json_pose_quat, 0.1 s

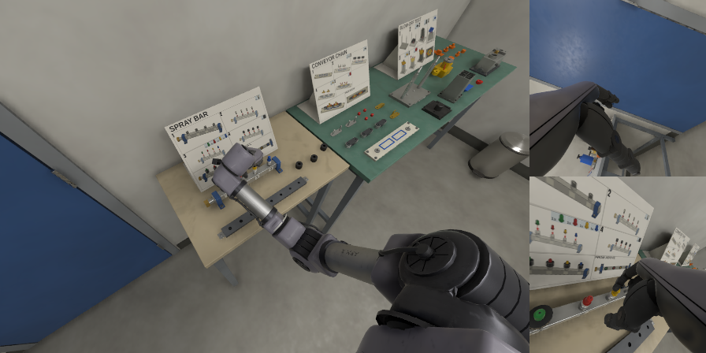R 544 -399 993, 0 0 -100, 43 -90 0, 26, tips 15 18 125, 23 75 126, 5 44 74, -11 40 66, -27 37 59. L 503 376 929, 42 55 -73, -89 9 -45, 96, tips 15 12 123, 26 -105 124, 5 -106 125, -16 -106 122, -40 -102 103. Base. Head -53 56. Camera 203 -57 1655, 34 -44 -83, -80 -60 0
{"right": {"position": [0.544, -0.399, 0.993], "rotation": [0.001, -0.975, -0.221, -0.002], "gripper": 0.026, "thumb": [0.015, 0.018, 0.125], "index": [0.023, 0.075, 0.126], "middle": [0.005, 0.044, 0.074], "ring": [-0.011, 0.040, 0.066], "little": [-0.027, 0.037, 0.059]}, "left": {"position": [0.503, 0.376, 0.929], "rotation": [0.369, -0.674, 0.639, 0.038], "gripper": 0.096, "thumb": [0.015, 0.012, 0.123], "index": [0.026, -0.105, 0.124], "middle": [0.005, -0.106, 0.125], "ring": [-0.016, -0.106, 0.122], "little": [-0.040, -0.102, 0.103]}, "base": [0.000, 0.000, 0.000], "head": [-0.923, 0.979]}

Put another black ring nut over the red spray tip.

{"right": {"position": [0.517, -0.446, 0.993], "rotation": [0.001, -0.967, -0.254, -0.002], "middle": [0.005, 0.044, 0.073]}, "left": {"rotation": [0.369, -0.674, 0.639, 0.039]}}
